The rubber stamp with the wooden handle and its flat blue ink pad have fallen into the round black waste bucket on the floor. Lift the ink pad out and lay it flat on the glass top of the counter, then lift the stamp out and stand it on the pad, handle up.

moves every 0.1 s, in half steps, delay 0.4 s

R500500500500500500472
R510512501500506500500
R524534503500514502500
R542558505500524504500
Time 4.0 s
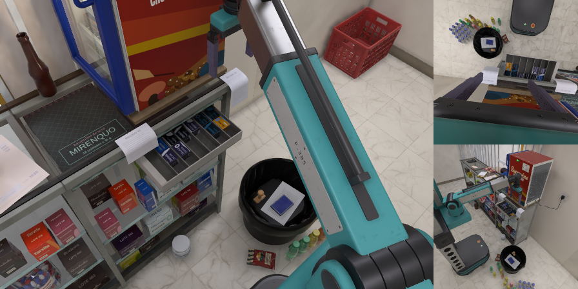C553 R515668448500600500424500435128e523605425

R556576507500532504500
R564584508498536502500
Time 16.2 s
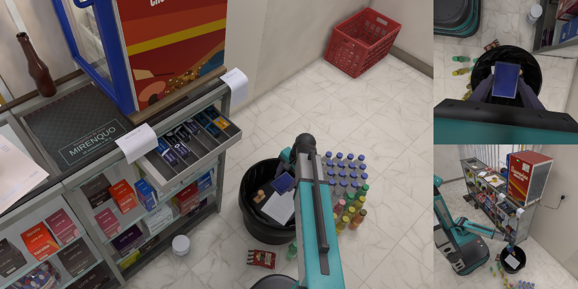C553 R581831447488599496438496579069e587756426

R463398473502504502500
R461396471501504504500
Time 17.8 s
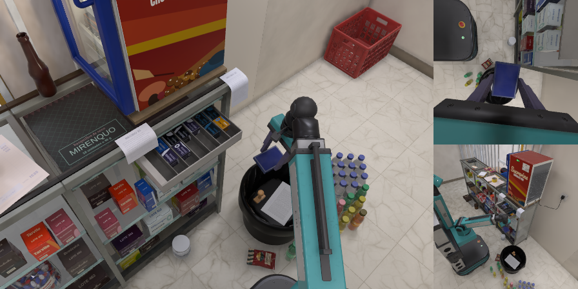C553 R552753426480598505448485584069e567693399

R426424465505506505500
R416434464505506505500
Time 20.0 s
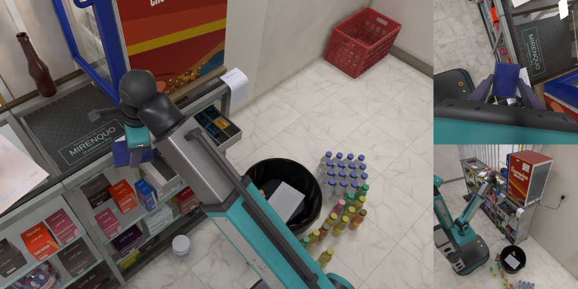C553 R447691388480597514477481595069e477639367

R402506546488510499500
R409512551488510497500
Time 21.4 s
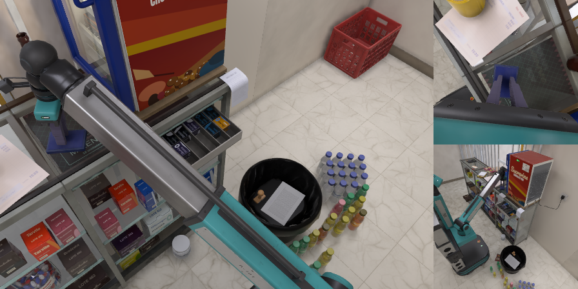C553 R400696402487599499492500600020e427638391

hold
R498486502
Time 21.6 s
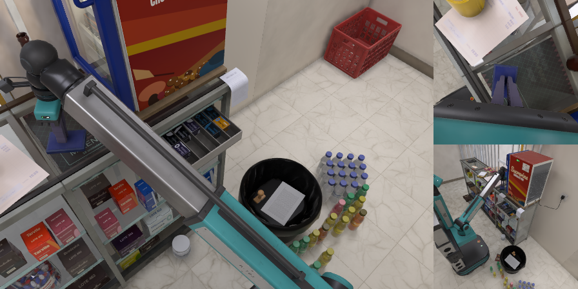C553 R401696402487599499492500600000e428638391

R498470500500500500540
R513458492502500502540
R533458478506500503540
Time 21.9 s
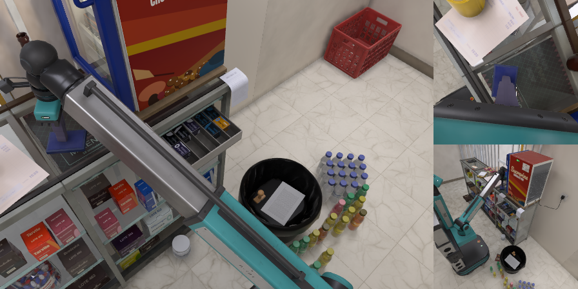C553 R400696402487599499492500600000e428638391

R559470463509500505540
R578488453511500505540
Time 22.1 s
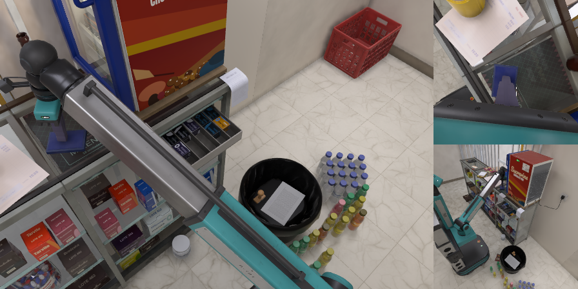C553 R400695402487599499492500600000e428637391

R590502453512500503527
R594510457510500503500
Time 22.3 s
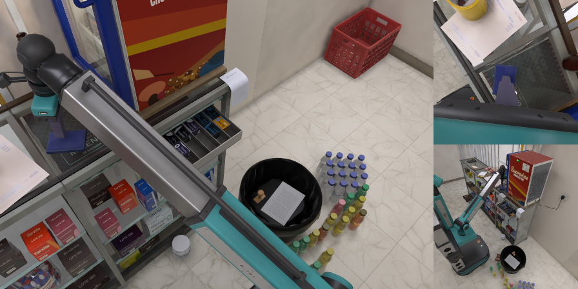C553 R401691402487599500492499600000e429634390

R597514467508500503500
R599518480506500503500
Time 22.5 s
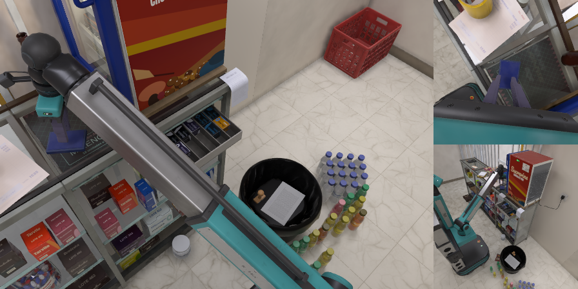C553 R407687398485599503492496600040e435631384

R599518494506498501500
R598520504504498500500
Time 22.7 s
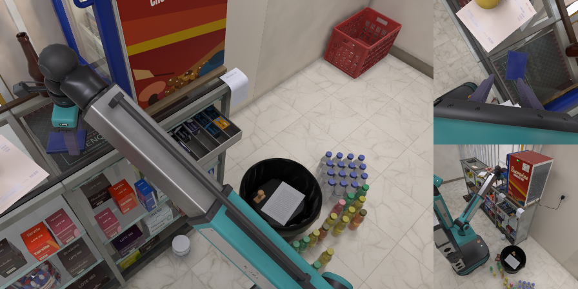C553 R416687393483598508492491599067e446632376

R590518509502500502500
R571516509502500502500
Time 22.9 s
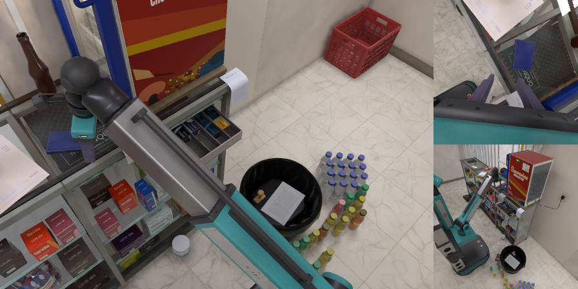C553 R427689389481598511492488599067e457635370

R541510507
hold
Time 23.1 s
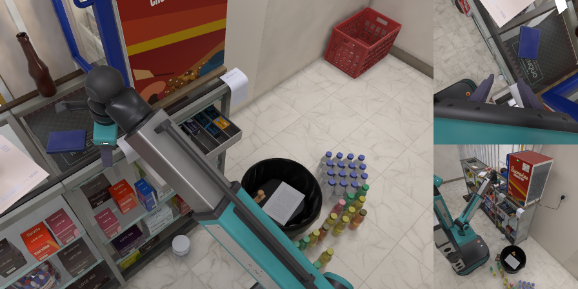C553 R438691388480597513492485599067e468638367

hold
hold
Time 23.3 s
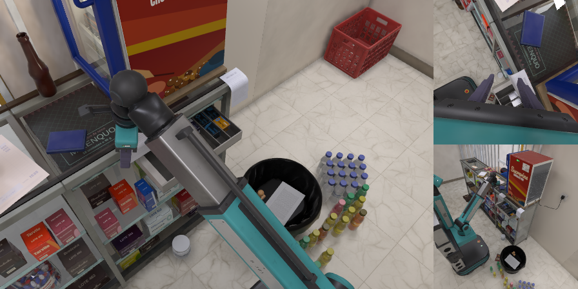C553 R447693389479597514492484598067e478640367

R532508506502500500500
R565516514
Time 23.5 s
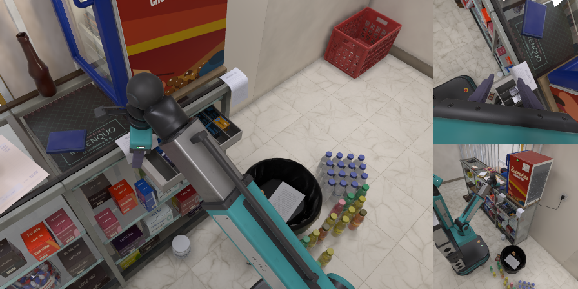C553 R453694389478596515492483598067e483642367

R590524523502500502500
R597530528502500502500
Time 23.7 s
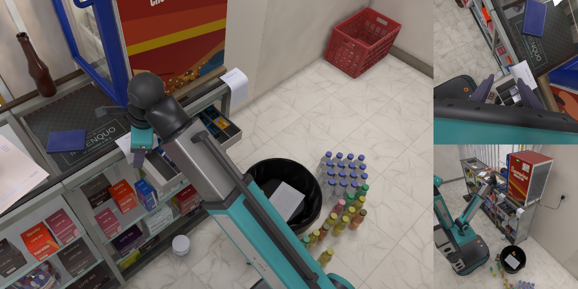C553 R453694390479597514492484598067e483642367

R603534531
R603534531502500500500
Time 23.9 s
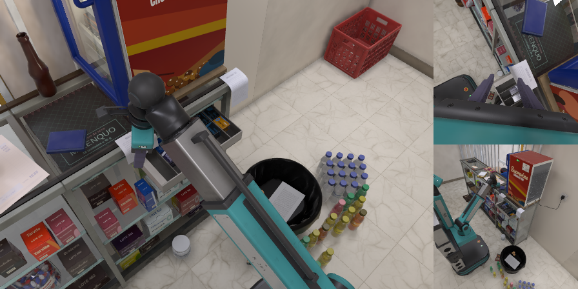C553 R455695390479597515492483598067e485642367

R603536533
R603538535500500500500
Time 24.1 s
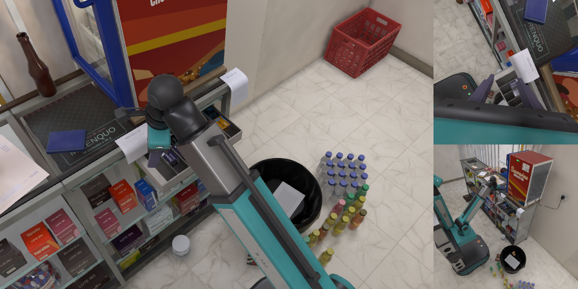C553 R464697392478596515492482598067e494645368

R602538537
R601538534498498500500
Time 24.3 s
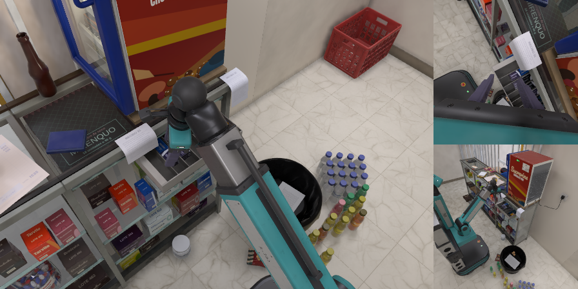C553 R475701395477596516492482598067e505649370

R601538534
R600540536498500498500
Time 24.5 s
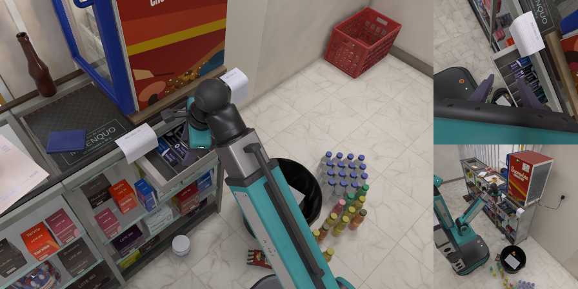C553 R486704399476596517492481598067e515653372

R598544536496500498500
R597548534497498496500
